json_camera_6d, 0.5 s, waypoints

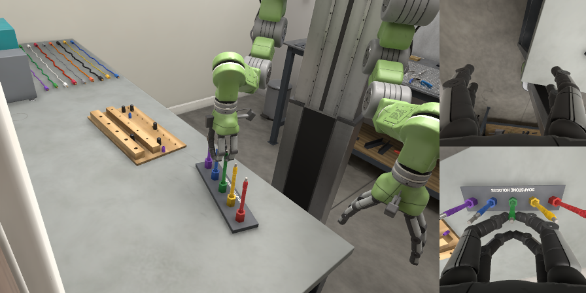R 2 27 919, -8 84 54, 38 53 -76, 7, tips 19 -12 146, 18 11 146, -18 6 143, -18 -5 143. L 338 183 677, -8 84 54, -76 -40 51, 126, tips 18 74 147, 18 -74 147, -18 -74 147, -18 74 147. Base. Camera 670, 8 -84 -54
{"right": {"position": [0.002, 0.027, 0.919], "rotation": [0.920, -0.147, 0.363, 0.383, 0.526, -0.759], "gripper": 0.007, "thumb": [0.019, -0.012, 0.146], "index": [0.018, 0.011, 0.146], "middle": [-0.018, 0.006, 0.143], "ring": [-0.018, -0.005, 0.143]}, "left": {"position": [0.338, 0.183, 0.677], "rotation": [-0.649, 0.371, -0.665, -0.757, -0.404, 0.513], "gripper": 0.126, "thumb": [0.018, 0.074, 0.147], "index": [0.018, -0.074, 0.147], "middle": [-0.018, -0.074, 0.147], "ring": [-0.018, 0.074, 0.147]}, "base": [0.000, 0.000, 0.000]}

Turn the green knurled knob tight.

{"right": {"position": [0.005, 0.018, 0.934], "rotation": [0.799, 0.379, -0.466, -0.595, 0.395, -0.699], "gripper": 0.000, "thumb": [0.019, -0.006, 0.143], "index": [0.018, 0.001, 0.142], "middle": [-0.018, 0.000, 0.141], "ring": [-0.018, 0.001, 0.141]}, "left": {"position": [0.338, 0.183, 0.677], "rotation": [-0.649, 0.370, -0.665, -0.757, -0.404, 0.514], "gripper": 0.126, "thumb": [0.018, 0.074, 0.147], "index": [0.018, -0.074, 0.147], "middle": [-0.018, -0.074, 0.147], "ring": [-0.018, 0.074, 0.147]}, "base": [0.000, 0.000, 0.000]}
